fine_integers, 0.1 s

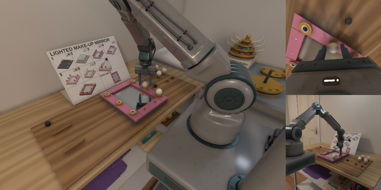R 485 -171 74, 1 0 -100, -83 -55 -1, 48. Base. Camera 19 410 534, 52 -62 -59, -77 -64 0
48499,-17074,7400,-27628,14845,-117,4755,0,0,0

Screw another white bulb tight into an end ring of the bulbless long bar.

48459,-16976,9373,-27628,14841,-118,4755,0,-1,0
